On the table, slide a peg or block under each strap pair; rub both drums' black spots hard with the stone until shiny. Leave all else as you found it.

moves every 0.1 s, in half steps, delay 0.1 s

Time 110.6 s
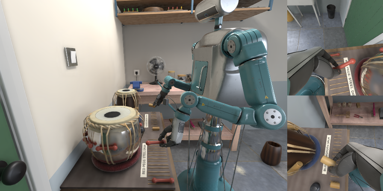C516 R516592511432558455521574563010t515529624i515564625m506545563e610565540 L516590387437565543483434573001t515465624i516442626m506456564e612559375

R475482543469520515500e516496517 L490476514534484513500
R472486544469520515500 L490480514534484513500
R470488544467520514500 L488482514534484513500
R466492545467520514500 L488486514534484513500e512506526
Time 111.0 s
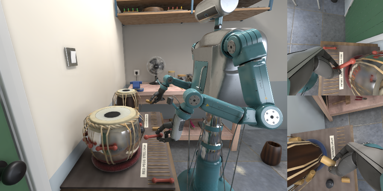C516 R510588520420539455520589541010t515529624i515564625m506545563e613564542 L514585390427547549482417553001t515465624i516442626m506456564e614561381

R464494544467520514500 L490490514534484513500e514506526
R458498535472518513500 L490492516534484513500e515508531
R446500519476514512500 L490494516536482513500
R440500501483510510500 L480498520532484512500e505506530
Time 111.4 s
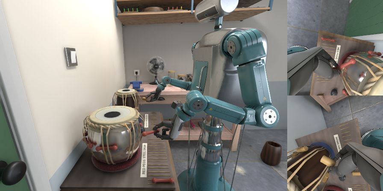C516 R502586528411521459515597518010t515529624i515564625m506545563e610565542 L511582393417527549486405529001t515465624i516442626m506456564e617563387

R446500484 L468500527526488511500e493504513
R464500478 L461500533519492507500e476504504
L459500533e467506502
L468500527e472504497
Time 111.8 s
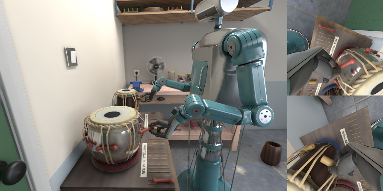C516 R492586526409516461512598512010t515529624i515564625m506545563e603565539 L504581399412513546490401511001t515465624i516442626m506456564e613564389

R500500500
hold
hold
L500500500
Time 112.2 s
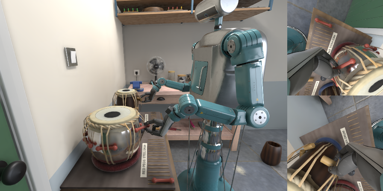C516 R492586526409516461512598512010t515529624i515564625m506545563e603565539 L501581401412513546490401511001t515465624i516442626m506456564e611564389

hold
hold
R498500501 L496502499500498498500
R493500504501502502500 L490502498502496499500
R487500511 L482500489
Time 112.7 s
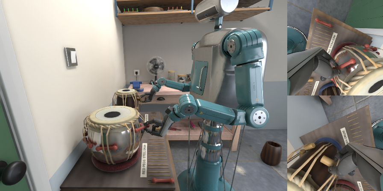C516 R491586526409516461512598513010t515529624i515564625m506545563e603565539 L500581401412514545490401510001t515465624i516442626m506456564e610564389

R486500515 L473500477
R482500520 L465498466
R478500523 L460500463
R478502523 L461502465
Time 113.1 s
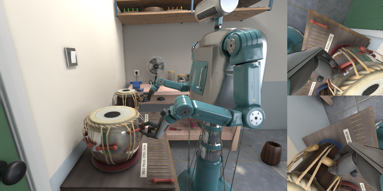C516 R488586530409516462511598513010t515529624i515564625m506545563e599565540 L493581395412513545490401509001t515465624i516442626m506456564e604564386

R482508520 L467508469
R490520514 L481520479
R498534510 L493534486
R503542505e507498506 L500542494
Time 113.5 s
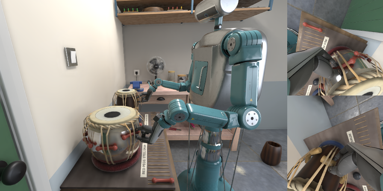C516 R485590533409516462511599513010t515529624i515564625m506545563e597565542 L489585390412513545490401510001t515465624i516442626m506456564e599563384

R505540503e507498506 L503540497
R503532503e504500501 L502532500
R502522500 L500522500
L500512500
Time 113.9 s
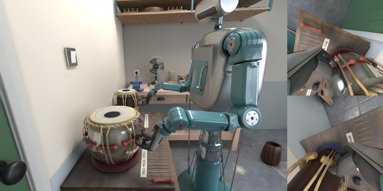C516 R486596534409516462511599513010t515529624i515564625m506545563e598564542 L489592390412514545490401510001t515465624i516442626m506456564e600563385

Lt502493498
R500500500
hold
R500500500
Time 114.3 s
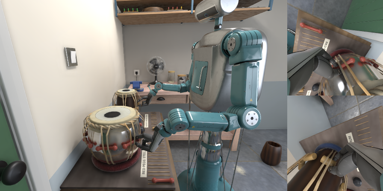C516 R486597534409516462511598513010t515529624i515564625m506545563e599564542 L489593390411514544490401510001t516465624i516442626m506456564e600563385

Rt500508498i501492498 Lt500496499i500504499
Rt500499500i500499500 Lt499500500i500499500
Ri500501500 Lt500501500
Rt500499500i500501500 Lt500502500i500499500
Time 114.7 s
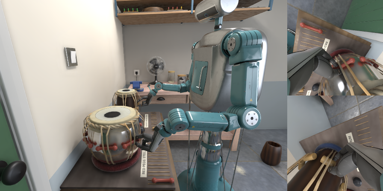C516 R486597534409516462511598513013t515527624i515565626m506545563e599564542 L489593390411514544490401510003t516466624i516440626m506456564e600563385

Rt500499500i500502500 Lt500502500i500498500
Rt500497500i500502500 Lt500503500i499497500
Rt500496500i500504500 Lt500504500i499495500m500500502
Rt500497500m500500502 Lm500503504
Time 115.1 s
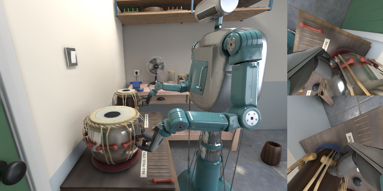C516 R486597534409516462511598513015t515526624i515567626m506545563e599564542 L489593390411514544490401510006t516469624i515438626m506456564e600563385

Rm500499506 Lm500501507
Rm500498507 Lm500499505
R510500501m500499507 L510500501m500500504
R531500502504500501500m500500505 L531498500498500501500m500500502
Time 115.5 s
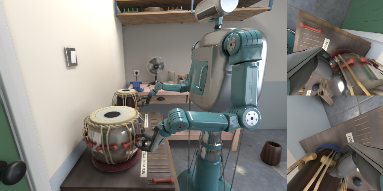C516 R486597534409516462511598513018t515524624i515570626m507543570e599565542 L490593390411514544490401510010t516471624i515435626m507457571e601564385

R550502482512502503500m500501503 L551492519488502505500m500500502
R558504445523506508500 L562488555479502511500m500500502e576504528
R548504415531510510500m500501501 L558484589474504514500m500500502e576500534
R527502402531510510500e539502396 L544480604471504515500m500499502e561500553
